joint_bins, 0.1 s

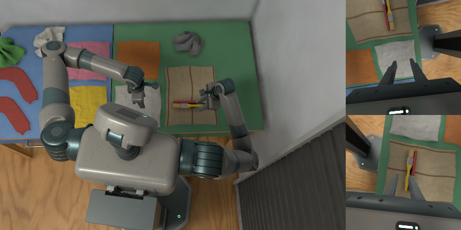R joints 11 30 -15 117 54 -106 -64, 457 -228 906, -1 34 -94, 99 14 4, 36. L joints 73 27 -94 130 69 -89 22, 403 57 1007, 1 -4 -100, -99 -13 0, 47. Torso joints 876. Base. Camera -132 -153 2357, 34 4 -94, 13 -99 1

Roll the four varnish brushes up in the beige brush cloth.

127 135 123 129 129 136 130 71 124 121 125 121 123 129 129 94 128 128 128 128
